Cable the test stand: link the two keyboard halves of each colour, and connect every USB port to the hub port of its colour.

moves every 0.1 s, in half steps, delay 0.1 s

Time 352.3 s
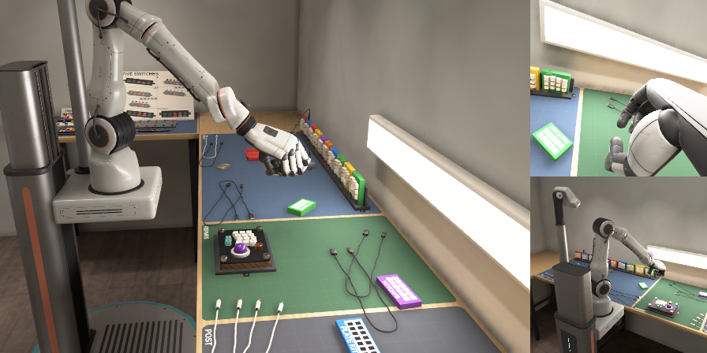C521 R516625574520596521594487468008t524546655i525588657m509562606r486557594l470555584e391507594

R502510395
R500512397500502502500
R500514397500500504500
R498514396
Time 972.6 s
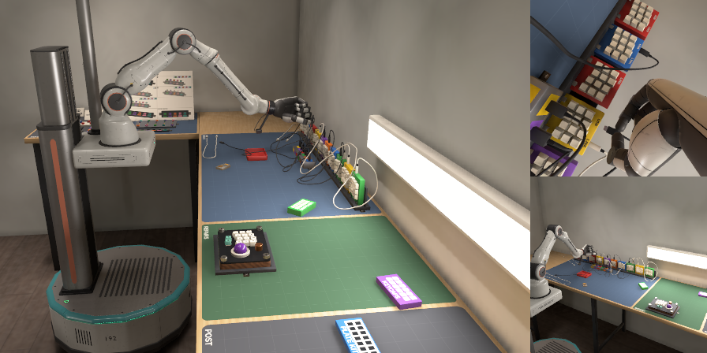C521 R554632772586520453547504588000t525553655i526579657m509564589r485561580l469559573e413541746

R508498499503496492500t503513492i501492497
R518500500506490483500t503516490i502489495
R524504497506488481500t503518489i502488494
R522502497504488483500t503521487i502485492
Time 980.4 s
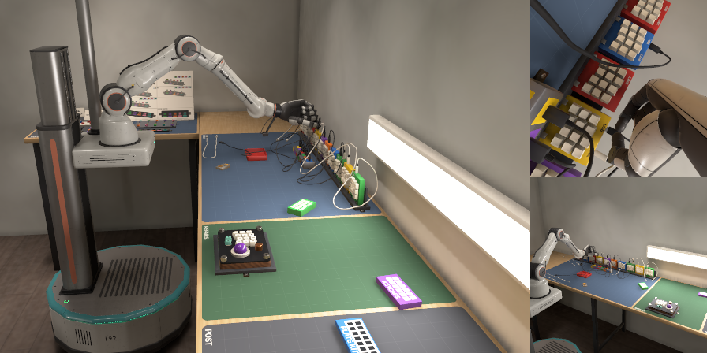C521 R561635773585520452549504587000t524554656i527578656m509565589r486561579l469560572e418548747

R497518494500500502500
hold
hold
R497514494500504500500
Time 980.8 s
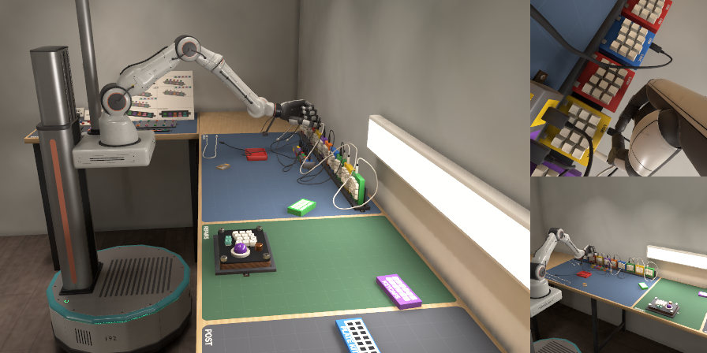C521 R561636773585520451550504587000t523553656i527578656m509565589r486561579l469560572e418548748

R498510496500508500500
R498510496498510502500t507531478
R498510496498510502500
R498514496500510500500
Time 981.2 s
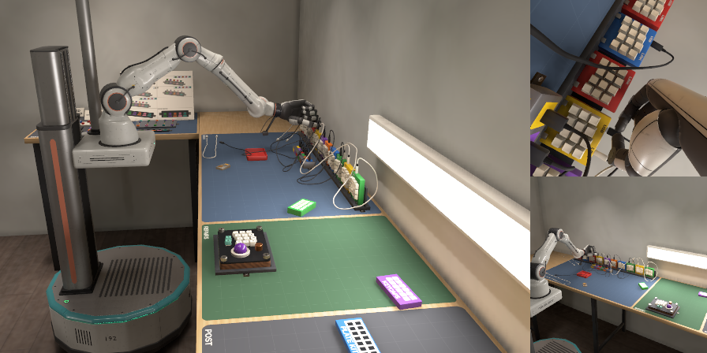C521 R561636773582520447553504584000t523553656i527578656m509565589r486561579l469560572e418549749

R496516497
R496520497500504500500
R496522497500504502500
Rt506531479
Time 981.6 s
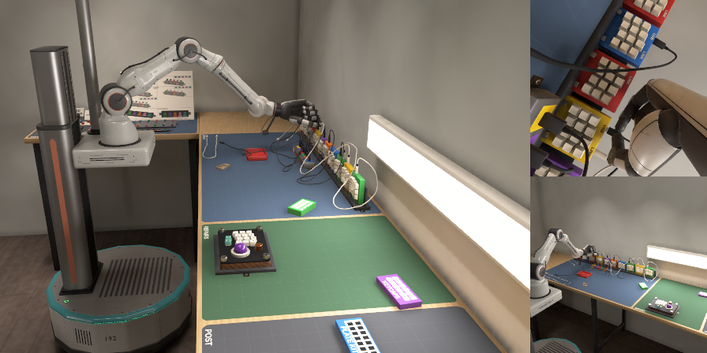C521 R561636773580520443557504582000t523553656i527577656m509565589r486561579l469560572e418550751

hold
hold
R495520495500502500500
R495522495502504500500
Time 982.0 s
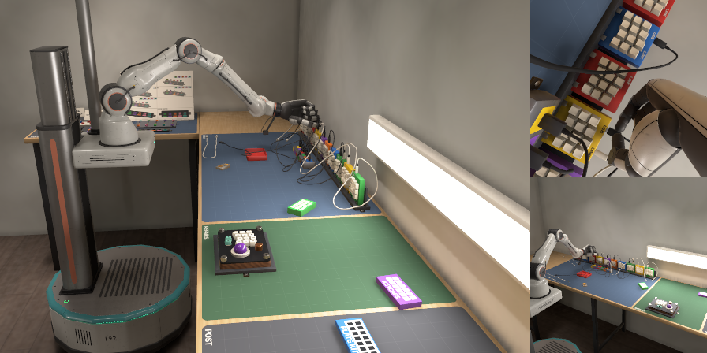C521 R561636773579520442558504581000t523553656i527578656m509565589r486561579l469560572e418550751

R495528495
R495532495500502502500
R495532495
R495528493
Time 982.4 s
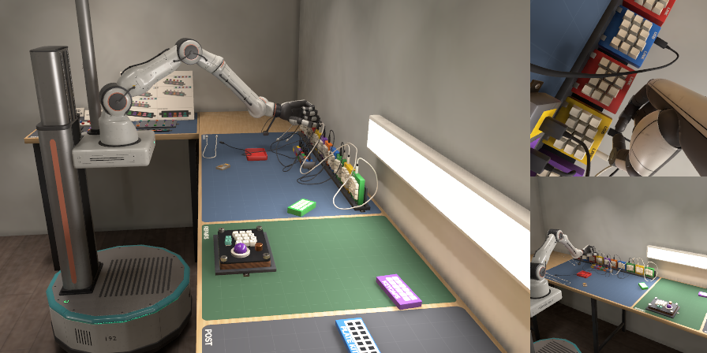C521 R561636773578519441560502580000t521553656i527578656m509565589r486561579l469560572e419551752

R495520493
R495512495
R497508494
R497506494
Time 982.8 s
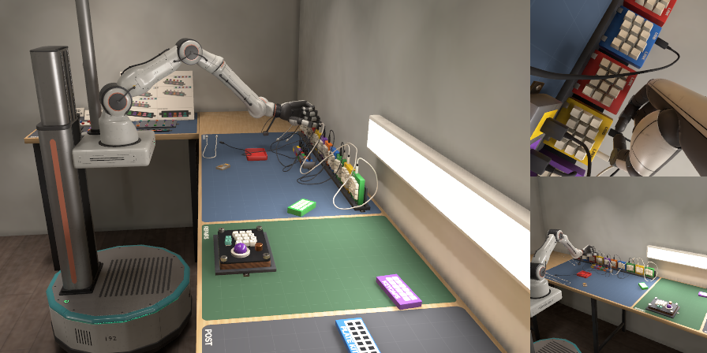C521 R561637773578520441560503580000t520553656i527578656m509565589r486561579l469560572e419551752

hold
hold
R495506493506504499500
R495508493510504497500
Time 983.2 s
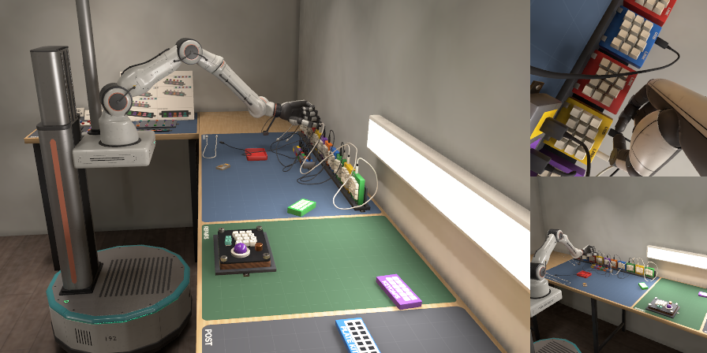C521 R561637773578520441560502580000t520553656i527577656m509565589r486561579l469560572e418551752

R495522493508504497500
R495534493
R495538493500500504500
R495534493
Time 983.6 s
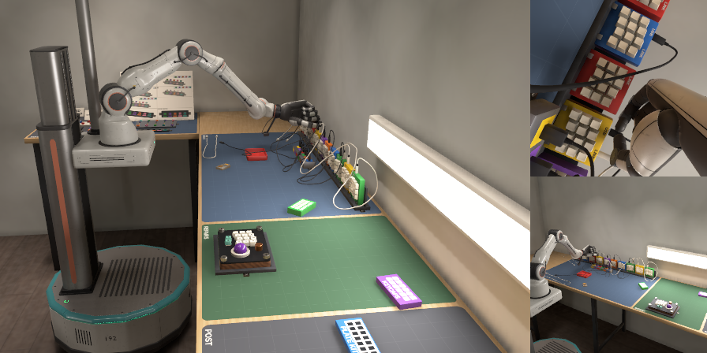C521 R561638773577521440562497579000t519553656i527578656m509565589r486561579l469560572e419552752

R495518493
R495508493
R497504492
R497502494
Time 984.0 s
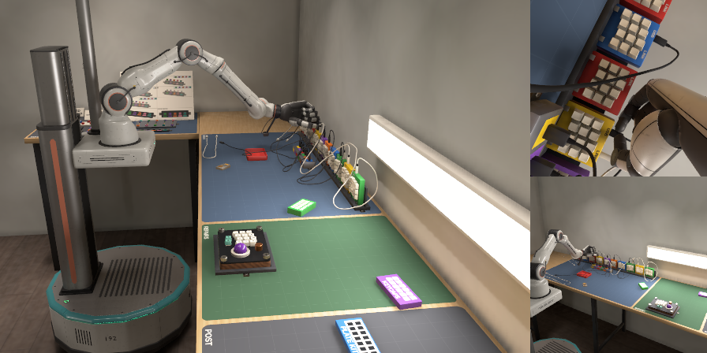C521 R561638773577522440561498579000t519553656i527577656m509565589r486561579l469560572e419552752

hold
hold
R498500496
R498498498
R498496498
R498494498
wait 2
R498496498t505517491i502486492
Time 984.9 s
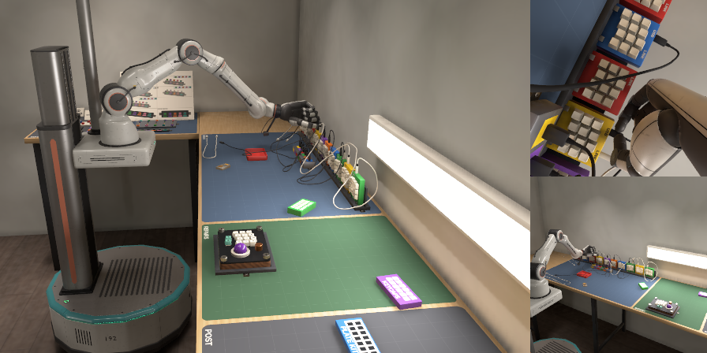C521 R561638773577522440562499579000t519553656i527577656m509565589r486561579l469560572e419552752

R498498498t499500500i500499500
Rt500499500i500501500
Rt501498500i501502500
Rt500498500i500503500
R498498498t500497500i500503500
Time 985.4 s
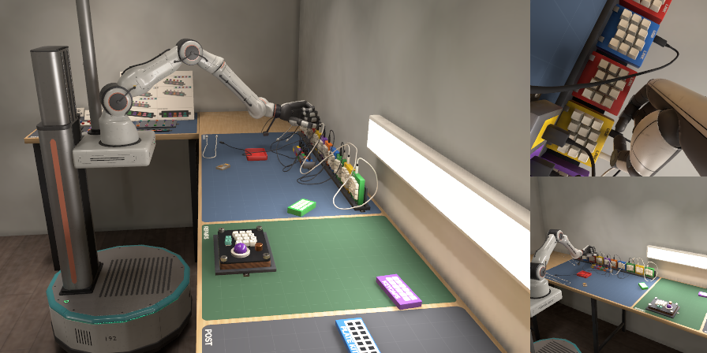C521 R561638773577522440562499579000t519552656i527579656m509565589r486561579l469560572e419552752

R492498501t502494499i499506500m500498506r500498505l501498504
R485494508t504496499m500497510l500499505
R476488515t504498499i499503501m500497511r500497510l500498504
R470482520t503501499i499501501m500500509r500499506l501497505
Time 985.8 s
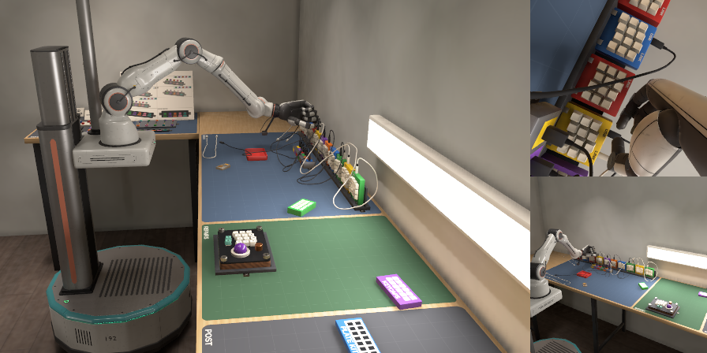C521 R559637774577522440562498579005t522546656i526585656m509562597r486559584l469558576e418551753

R461472527m500500503r500500505l502497505
R459464529m500500503r500500503l501500503
R472474517m500500503r500500503l500500503
R490492503500502500500r500500503
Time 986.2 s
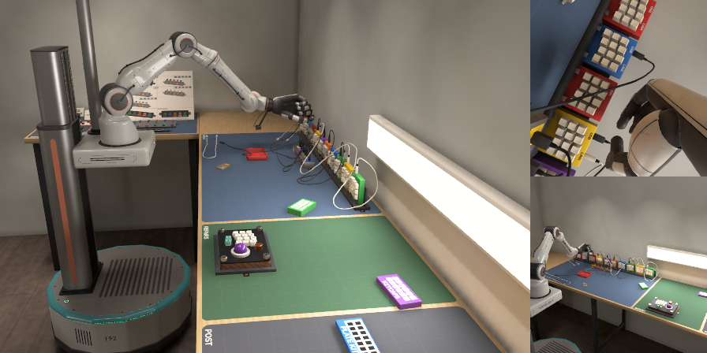C521 R551631781577522441561498579004t524547655i525585657m509561603r486558591l470556581e413545755

R500498498r500499502l500500503
Rl501500502
R494494499t500498500i499502500r500499501
R482486500
